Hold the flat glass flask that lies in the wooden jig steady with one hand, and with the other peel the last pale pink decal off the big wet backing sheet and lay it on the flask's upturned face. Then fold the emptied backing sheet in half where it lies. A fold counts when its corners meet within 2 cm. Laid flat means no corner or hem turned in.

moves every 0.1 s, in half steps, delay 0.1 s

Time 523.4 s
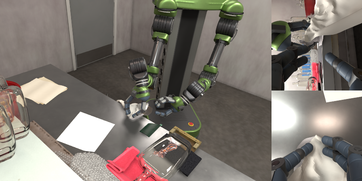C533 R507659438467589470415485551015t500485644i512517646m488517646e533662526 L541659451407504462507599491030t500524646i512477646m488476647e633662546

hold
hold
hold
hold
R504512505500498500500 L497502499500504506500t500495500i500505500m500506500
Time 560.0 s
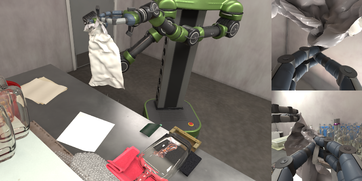C533 R456570484494489401400500507000t500495645i512503646m488502647e486649555 L470554458405504469532509406000t500503645i512496647m488497647e583586537

R496504501500504500500 L483504518500496500500
R501500502 L497500509500498500500
hold
hold
hold
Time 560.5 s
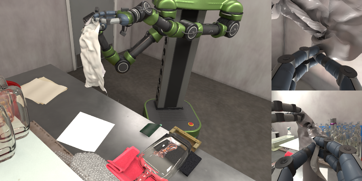C533 R454572484490489401401500510000t500495645i512503646m488502647e486650556 L465555461406504466535509407000t500503645i512496647m488497647e581581540

hold
hold
L505498503
hold
hold
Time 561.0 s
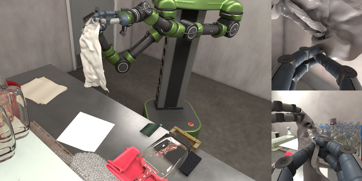C533 R454572484490489401401500510000t500495645i512503646m488502647e486650556 L465555461406504466535509407000t500503645i512496647m488497647e581580540

hold
hold
hold
hold
hold
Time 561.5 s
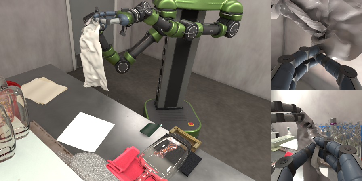C533 R454572484490489401401500510000t500495645i512503646m488502647e486650556 L465555461406504466535509407000t500503645i512496647m488497647e581580540

hold
hold
hold
hold
hold
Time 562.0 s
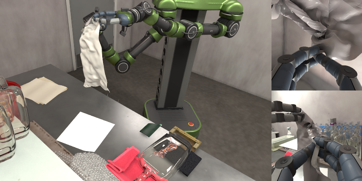C533 R454572484490489401401500510000t500495645i512503646m488502647e486650556 L465555461406504466535509407000t500503645i512496647m488497647e581580540

hold
hold
hold
hold
hold
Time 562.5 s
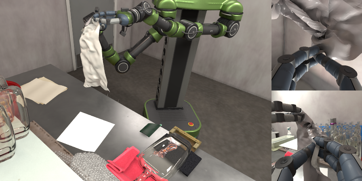C533 R454572484490489401401500510000t500495645i512503646m488502647e486650556 L465555461406504466535509407000t500503645i512496647m488497647e581580540

R502494499500496500500 L523496493500504500500
R501492497500490500500 L539494479499508498500
R503488495498486501500 L556494467499512498500
R503488495498486501500 L562490463499512498500
R503488495498486501500 L562490463500514500500
R501488497498486501500 L560490466500512500500
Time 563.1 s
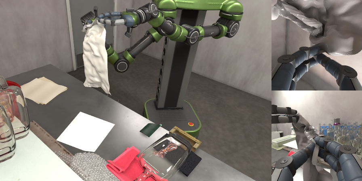C533 R454571483496489401400500504000t500495645i512503646m488502647e485648555 L472555456405505470530509405000t500503645i512496647m488497647e584587536

R503488497498484501500 L560490466500514500500
R503488495498484501500 L560492464499512498500
R503488495498484501500 L561490461499514498500
R503486495498484501500 L560490464499514498500
R501488496497484499500 L562490463499514498500
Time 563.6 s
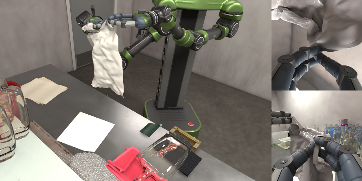C533 R454569481507488401400500493000t500495645i512503646m488502647e482644553 L483553448402505479522509403000t500503646i512496647m488497647e590591528

R503488495497484499500 L560492464502512499500
R503488495498484501500 L560490464502512499500
R503488495498486501500 L560490464500512500500
R503488495498486501500 L562490463499512498500
R503488495498486501500 L558490464499512498500
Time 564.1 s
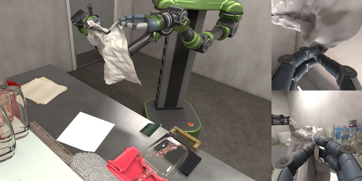C533 R454567480518486403402500482000t500495645i512503646m488502647e479640551 L494552441401506487513509401000t500503646i512496647m488497647e597591521

L546492472499510498500
R503494501500494500500 L532494481
L522496489
L516494493
R499498504
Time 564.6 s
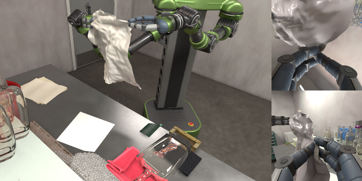C533 R455566479524486404403500476000t500495645i512503646m488502647e478637549 L502551435400507493507509401000t500503646i512496647m488497647e603588516

L510496497
hold
L506496500
hold
hold
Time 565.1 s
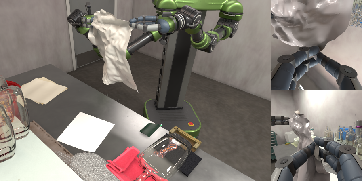C533 R455565479524486404403500475000t500495645i512503646m488502647e478637549 L503551434400507494507509401000t500503646i512496647m488497647e603587516

hold
hold
hold
hold
hold
